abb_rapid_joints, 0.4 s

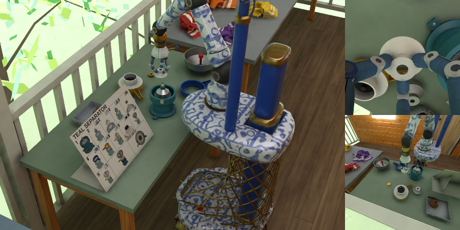R joints 17 29 2 112 -3 39 -123, 473 -113 903, 0 -1 -100, -35 94 -1, 29, tips 0 -23 146, 20 11 146, -19 12 146. Torso joints 543. Base. Camera -616 1555 2242, 40 -66 -64, -85 -52 1
MoveAbsJ [16.8,28.7,2.3,111.9,-2.7,39.1,-123.4], vmax, fine, tool0;
g_MoveTo 28.9;
Set_thumb [0.0,-22.9,146.0];
Set_index [19.9,10.8,146.0];
Set_middle [-18.5,11.5,145.9];
Set_torso [543.2];
Set_base [0.0,0.0,0.0];

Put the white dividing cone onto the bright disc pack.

MoveAbsJ [11.1,14.4,4.6,123.1,-2.1,42.6,-115.8], vmax, fine, tool0;
g_MoveTo 13.7;
Set_thumb [0.0,-8.7,140.0];
Set_index [0.9,1.0,136.2];
Set_middle [-1.5,-0.4,135.9];
Set_base [0.1,0.0,0.0];
